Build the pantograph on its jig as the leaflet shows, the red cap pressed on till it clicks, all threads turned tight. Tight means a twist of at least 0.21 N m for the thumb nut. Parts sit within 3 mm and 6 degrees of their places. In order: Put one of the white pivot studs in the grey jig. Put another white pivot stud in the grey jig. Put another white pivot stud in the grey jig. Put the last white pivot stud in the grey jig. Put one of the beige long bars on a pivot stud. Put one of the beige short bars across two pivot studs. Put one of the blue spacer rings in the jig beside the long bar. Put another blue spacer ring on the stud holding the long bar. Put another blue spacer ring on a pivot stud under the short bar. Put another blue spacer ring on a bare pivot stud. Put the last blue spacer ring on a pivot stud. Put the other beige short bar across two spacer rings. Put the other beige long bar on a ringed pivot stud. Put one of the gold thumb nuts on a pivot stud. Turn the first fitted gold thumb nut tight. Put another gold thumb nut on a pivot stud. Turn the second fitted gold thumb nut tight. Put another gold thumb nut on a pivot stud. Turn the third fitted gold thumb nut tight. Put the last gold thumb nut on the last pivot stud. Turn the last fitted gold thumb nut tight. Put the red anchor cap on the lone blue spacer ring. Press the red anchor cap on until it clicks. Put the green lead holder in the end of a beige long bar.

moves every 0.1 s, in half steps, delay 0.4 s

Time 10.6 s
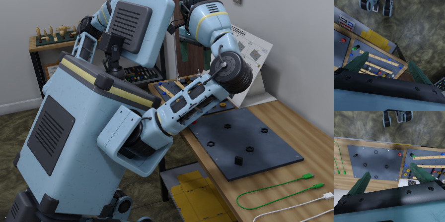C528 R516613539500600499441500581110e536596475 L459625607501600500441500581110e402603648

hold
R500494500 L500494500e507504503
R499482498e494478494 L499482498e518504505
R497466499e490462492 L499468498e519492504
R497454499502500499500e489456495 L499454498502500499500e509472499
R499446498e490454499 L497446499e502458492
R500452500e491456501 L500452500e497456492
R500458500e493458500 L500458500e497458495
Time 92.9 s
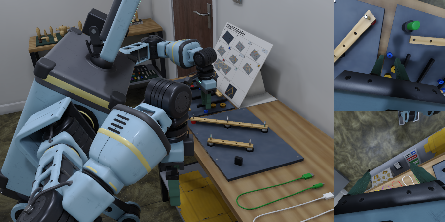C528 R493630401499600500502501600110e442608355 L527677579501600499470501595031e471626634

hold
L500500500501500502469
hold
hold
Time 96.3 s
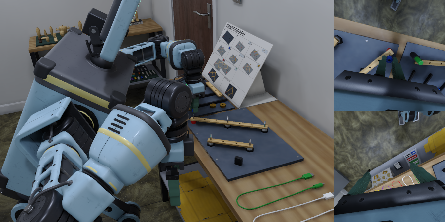C528 R493630401499600500502501600110e442608355 L513669558500600499470501595017e480624628

L497512499
L498512501
L500512500
L500512500
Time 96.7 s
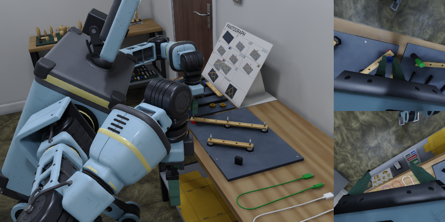C528 R493630401499600500502501600110e442608355 L513671557500600499470501595017e480625628

L500512500
L500510500
L500510500
L500510500
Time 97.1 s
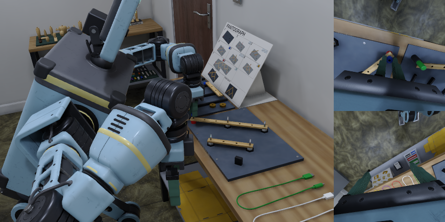C528 R493630401499600500502501600110e442608355 L512674557500600499470501595017e480626628

L500510500
hold
L500502500
hold
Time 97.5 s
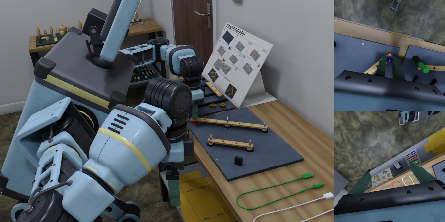C528 R493630401499600500502501600110e442608355 L512676557500600499470501595017e480627628

hold
hold
L500500500500500500510
L500500500500500500509
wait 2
L500488500
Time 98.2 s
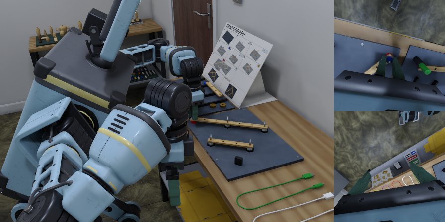C528 R493630401499600500502501600110e442608355 L512677557500600499470501595017e480628628

L500462500
L503446512500508500500
L506448534500520500500
L508462552500528500500
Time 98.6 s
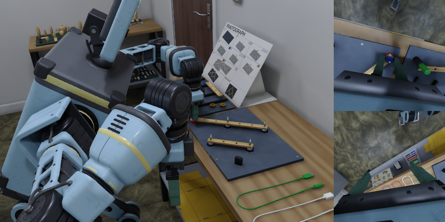C528 R493630401499600500502501600110e442608355 L512677557500600499470501595026e480628628

L508480559500532500500
L511492560500536500500
L510498563500536500500
L510500563500536500500
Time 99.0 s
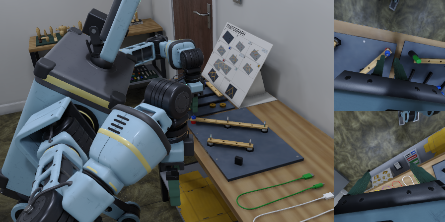C528 R494630401499600500502500600110e442608355 L513667561500600499477501597026e478624630

L510500563500536500500
L510500563500536500500
L510500563502536499500
L510502563502538499503
